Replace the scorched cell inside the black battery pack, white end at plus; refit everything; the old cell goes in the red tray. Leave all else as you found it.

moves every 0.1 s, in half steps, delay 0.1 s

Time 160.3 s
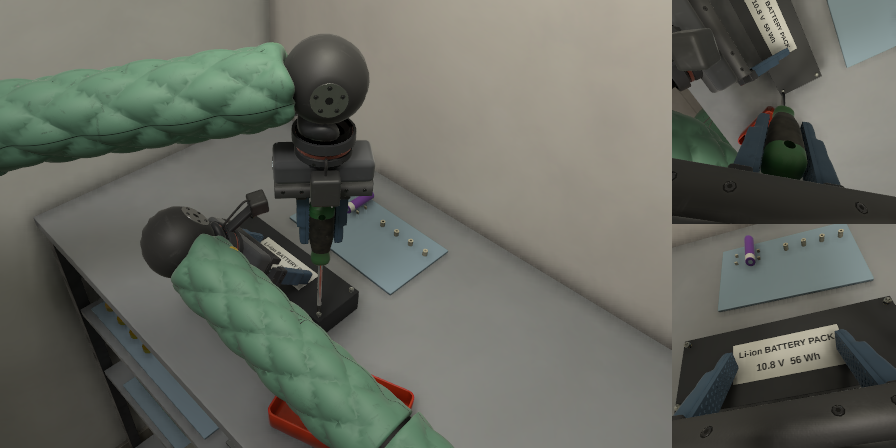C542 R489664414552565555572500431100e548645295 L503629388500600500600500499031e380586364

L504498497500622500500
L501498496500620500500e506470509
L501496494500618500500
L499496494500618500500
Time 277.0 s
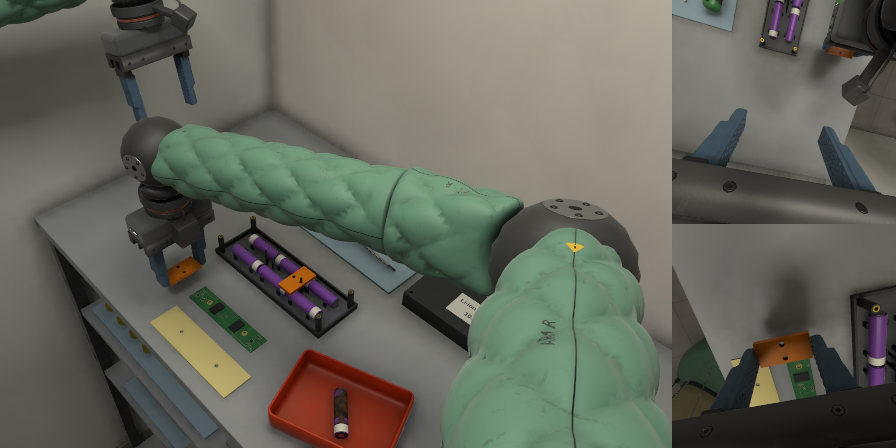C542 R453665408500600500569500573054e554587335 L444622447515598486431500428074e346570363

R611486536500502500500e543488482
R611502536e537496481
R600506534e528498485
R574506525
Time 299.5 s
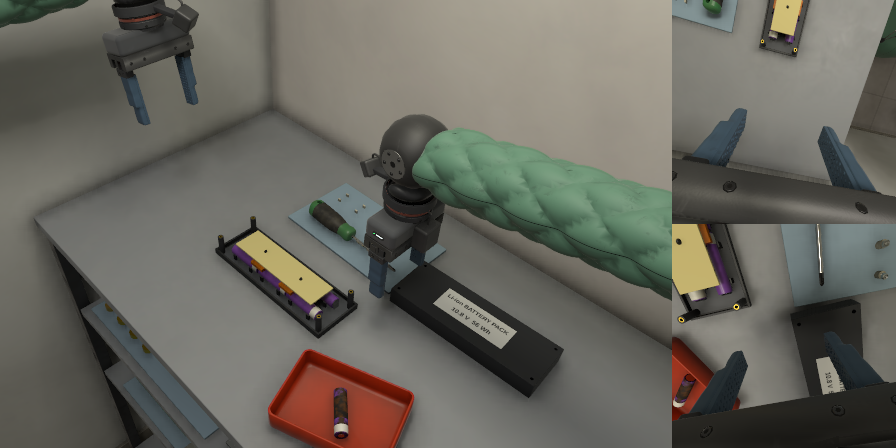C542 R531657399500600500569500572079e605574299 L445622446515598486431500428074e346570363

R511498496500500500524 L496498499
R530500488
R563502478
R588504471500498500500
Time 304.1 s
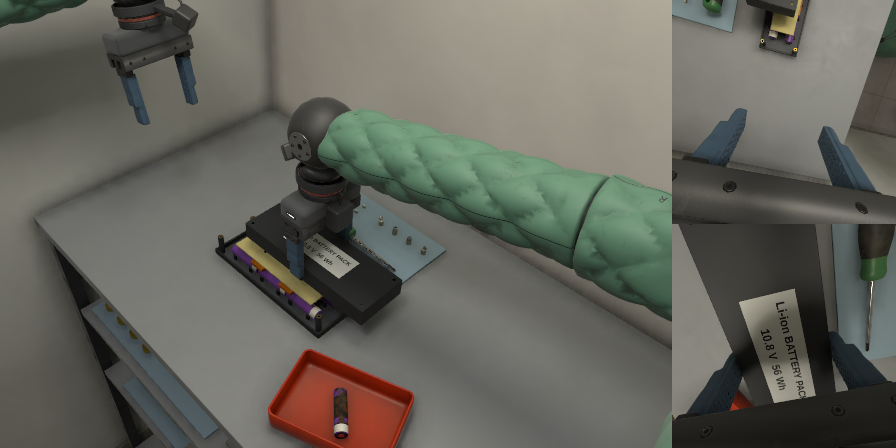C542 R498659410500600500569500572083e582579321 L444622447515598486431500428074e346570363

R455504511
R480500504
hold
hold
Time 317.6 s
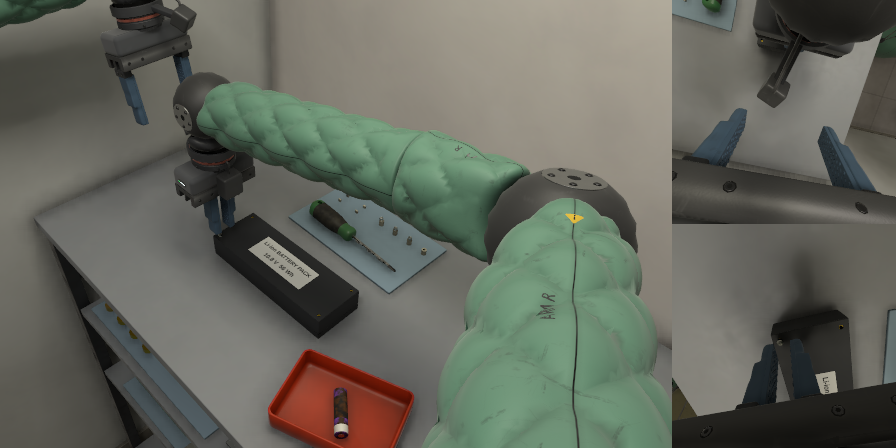C542 R465660427500600500570500572014e552582338 L444622447515598486431500428074e346570363

R607488506e545494479
R623496507e548502475
R630498508e548500473
R634496509e546500473
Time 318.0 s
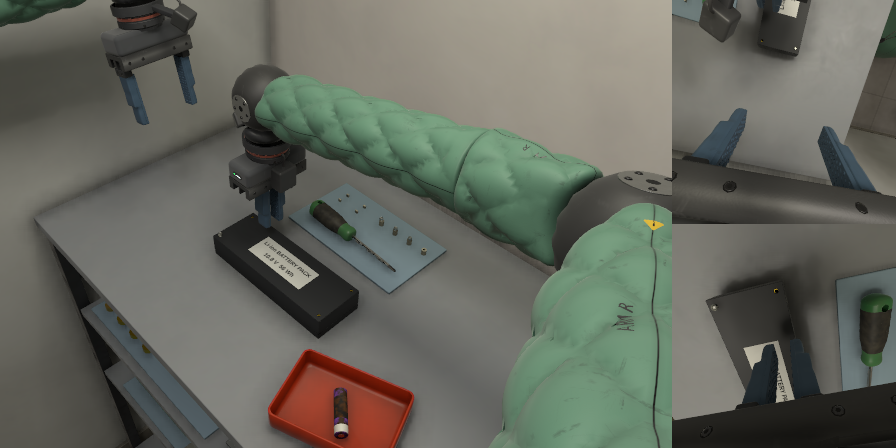C542 R486659429500600500570500572014e564578333 L444622447515598486431500428074e346570363

R630496508e542496474
R628498508
R630498510
R626502509
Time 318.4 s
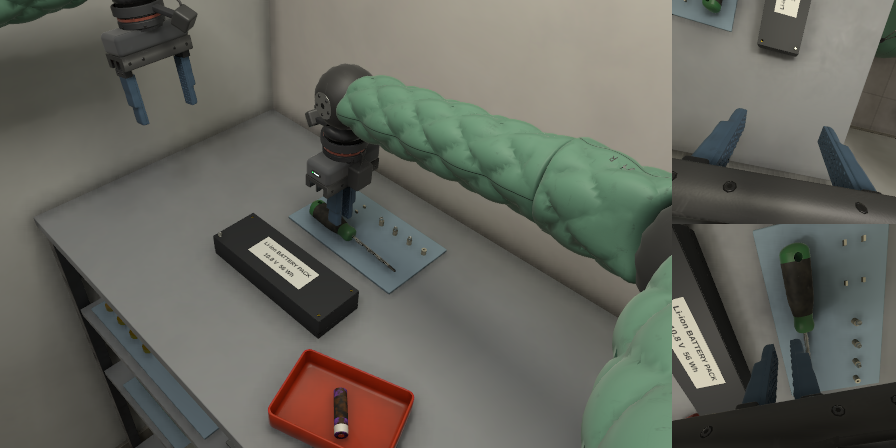C542 R514658432500600500570500572014e577576326 L444622447515598486431500428074e346570363

R620516508e515510483
R603526505e504512491
R574524504e492514501
R545518502
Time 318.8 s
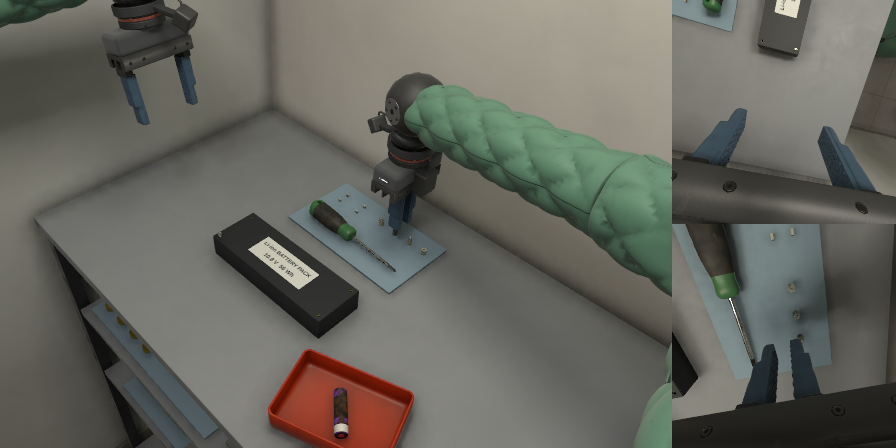C542 R537663434500600500570500572014e585576319 L444622447515598486431500428074e346570363

R518508501
hold
hold
hold
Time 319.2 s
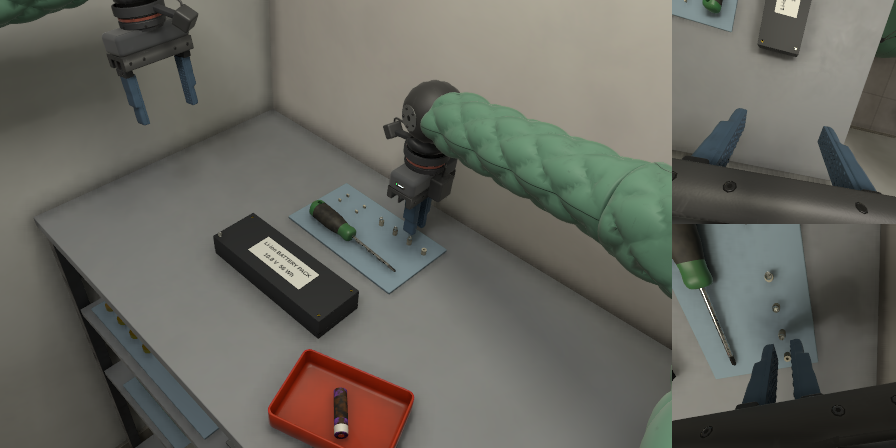C542 R541665434500600500570500572014e586577318 L444622447515598486431500428074e346570363

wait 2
R495496497
hold
R496496499
hold
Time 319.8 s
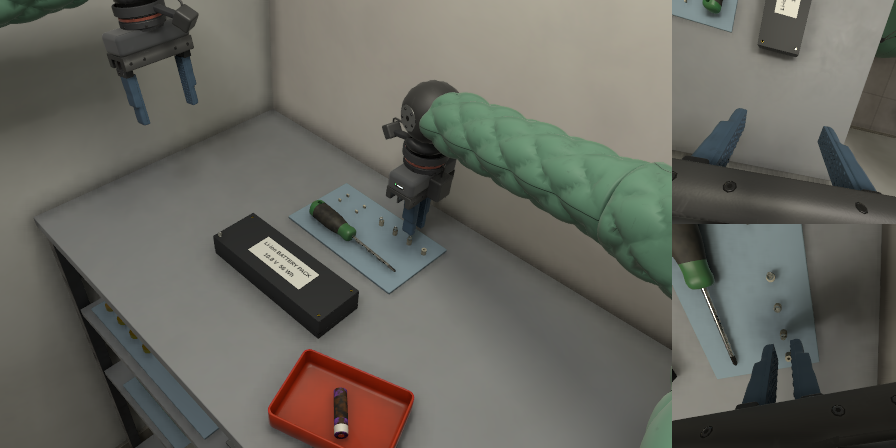C542 R541665434500600500570500572014e586577318 L444622447515598486431500428074e346570363

hold
hold
R497504496
R498512498
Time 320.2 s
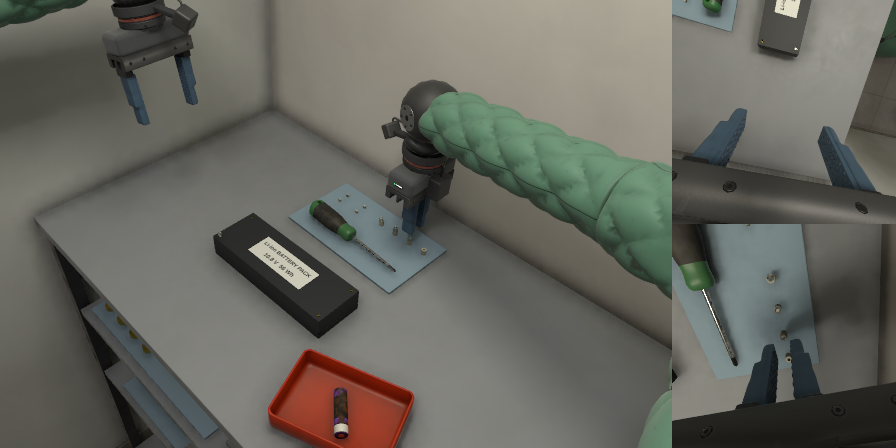C542 R541665434500600500570500572014e586577318 L444622447515598486431500428074e346570363

R496522499
R496526501502498500500
R496522499
R498510498
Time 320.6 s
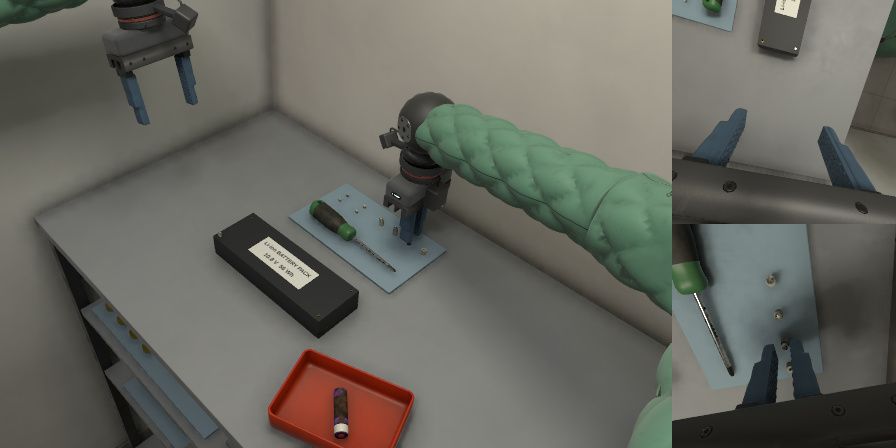C542 R540670435500600500569500572014e585580319 L444622447515598486431500428074e346570363

R498502498
hold
hold
R498496498500500500485
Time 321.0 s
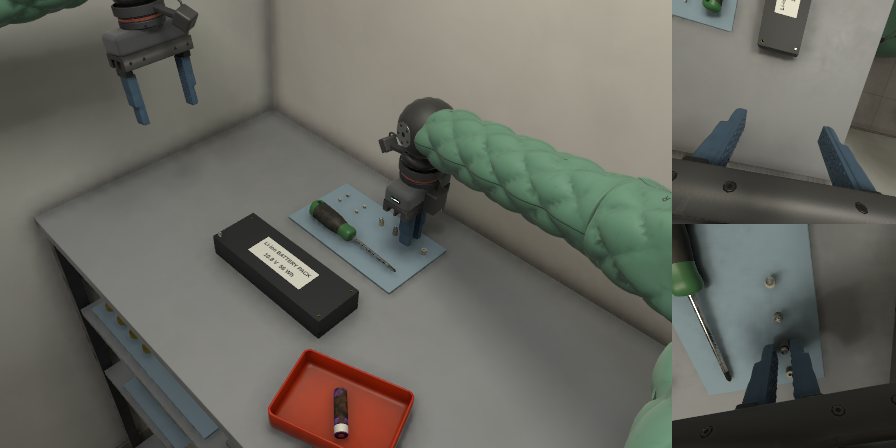C542 R540672435500600501569500572014e584581319 L444622447515598486431500428074e346570363

hold
hold
R499496496
hold
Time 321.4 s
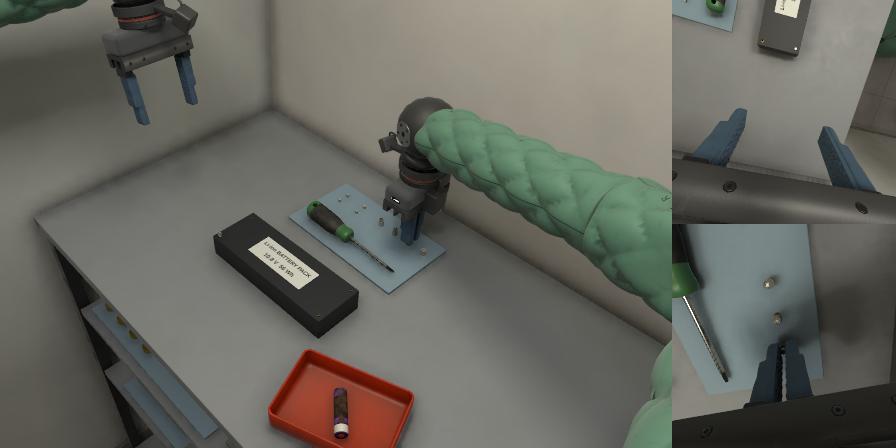C542 R540672435500600500569500572005e584581319 L444622447515598486431500428074e346570363

hold
hold
R498496498
hold
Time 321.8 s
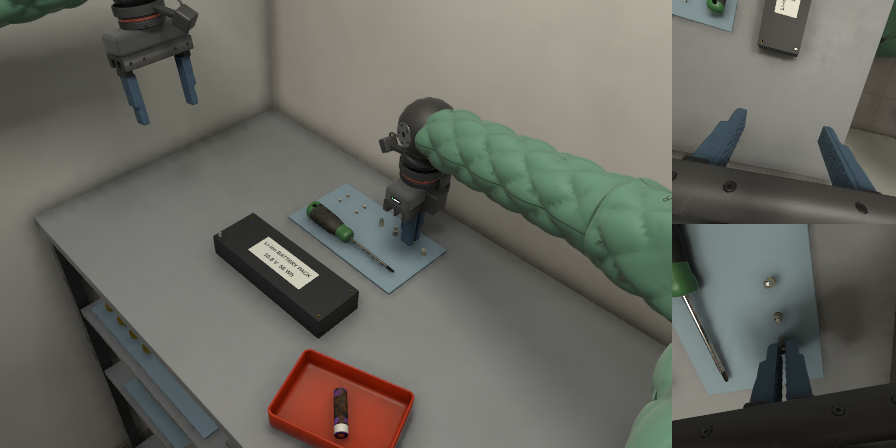C542 R540672434500600500569500572005e584581319 L444622447515598486431500428074e346570363

hold
hold
hold
R498490498
R498484498
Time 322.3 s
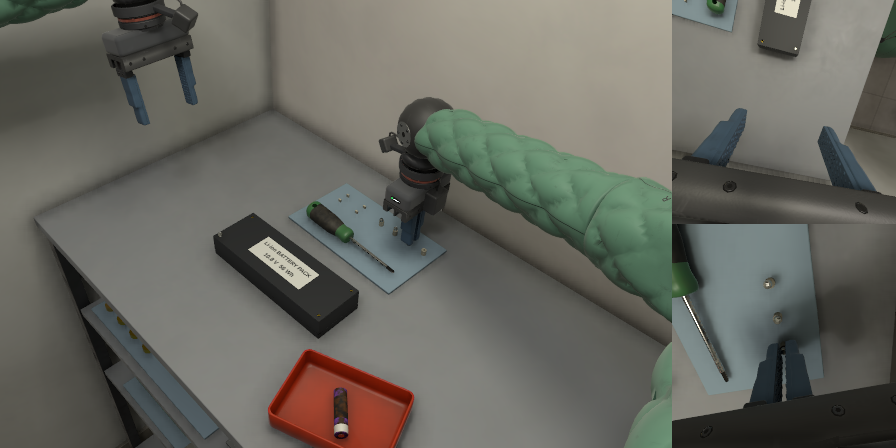C542 R540672435500600500569500572005e584581319 L444622447515598486431500428074e346570363

R498474498
R495464497
R482454499e480486522
R464448501
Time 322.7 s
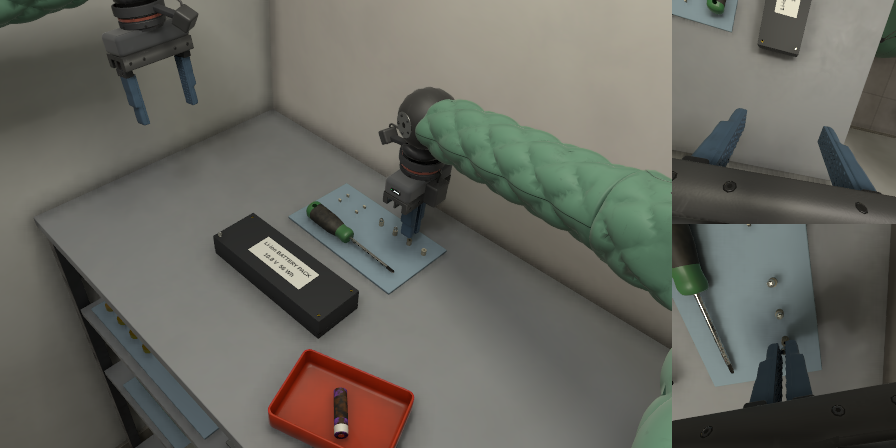C542 R540666435500600500569500572005e585579318 L444622447515598486431500428074e346570363

R433454503
R407464505
R385478508e429504554
R379488507
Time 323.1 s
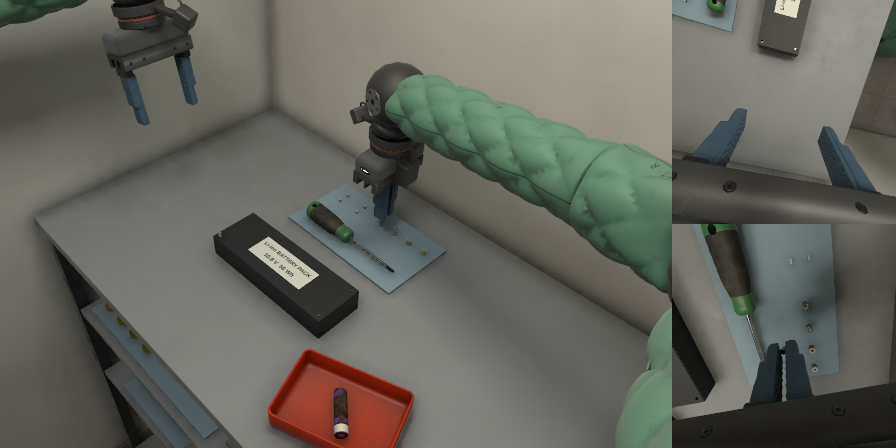C542 R525658436500600501569500572005e582576322 L444622447515598486431500428074e346570363

R379496507
R375498506
R375498506e406514552
R379498507
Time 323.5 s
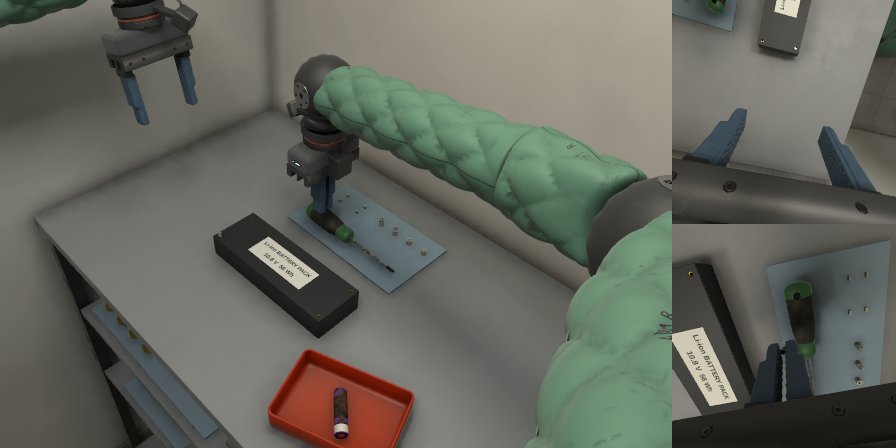C542 R500658437500600500569500572005e570577330 L444622447515598486431500428074e346570363

R389498507
R399500505
R427500502
R455500500
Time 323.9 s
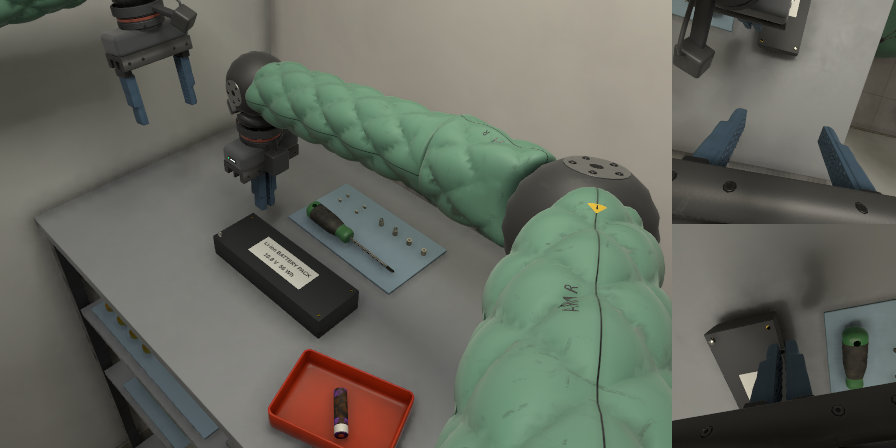C542 R478659439500600500569500572005e555578338 L444622447515598486431500428074e346570363

R479500498
R495498497
hold
hold
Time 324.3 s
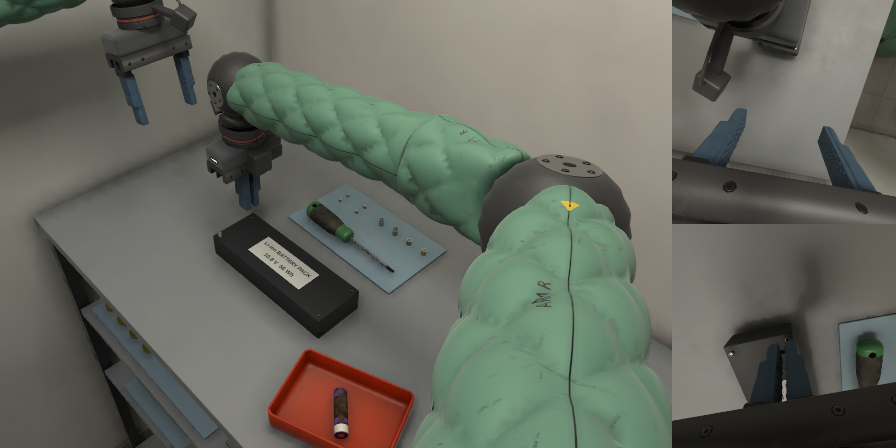C542 R473659439500600500569500572005e551579339 L444622447515598486431500428074e346570363

hold
hold
R504496497
hold
hold
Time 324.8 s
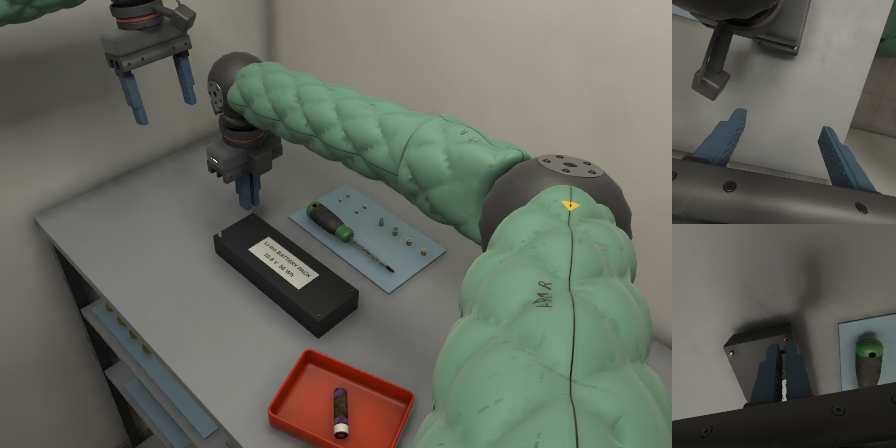C542 R473659439500600500569500572005e551579339 L444622447515598486431500428074e346570363

hold
R504502497
R504508497e475506509
R503514495
R504516497
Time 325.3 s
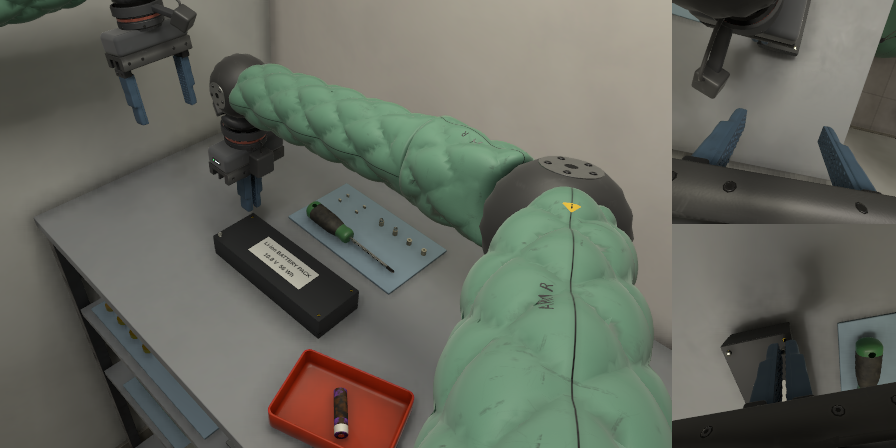C542 R474660439500600500569500572005e551579339 L444622447515598486431500428074e346570363

R503520495
R502516498
R502508498
R502504498
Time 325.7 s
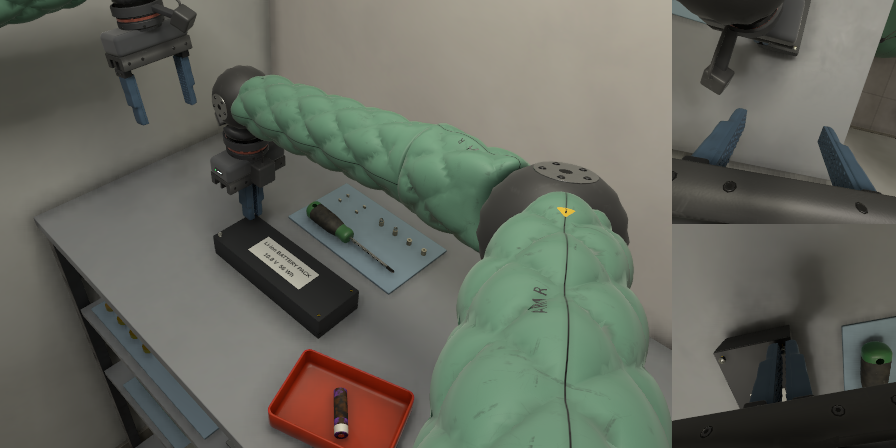C542 R474664439500600500569500572006e550581339 L444622447515598486431500428074e346570363

hold
L502498498
hold
hold
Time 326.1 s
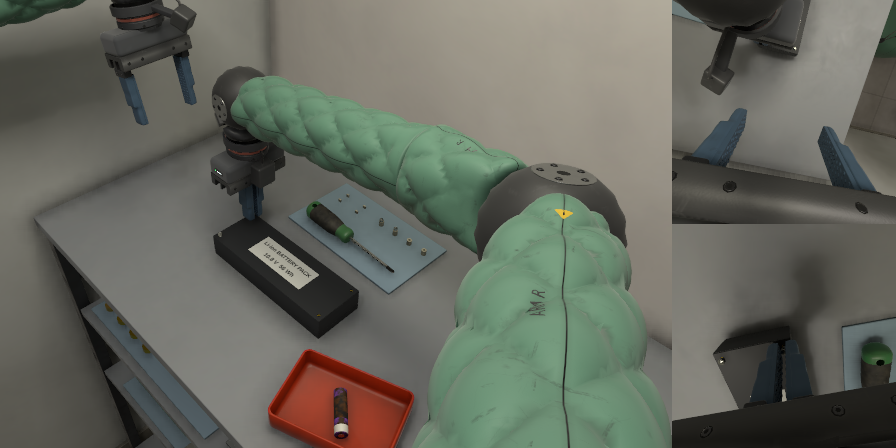C542 R474664439500600500569500572005e550581339 L444622446515598486431500428074e346570363

R502498498
R502494498
R502492498
R499492496
R499496496
